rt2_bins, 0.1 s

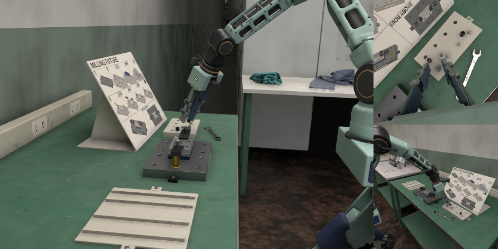R 560 -249 76, 37 -26 -89, -58 -81 -1, 34. Base. Camera 413 1092 387, 11 -96 -25, -99 -12 3

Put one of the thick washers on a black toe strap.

0 128 128 128 128 128 128 194 128 128 128
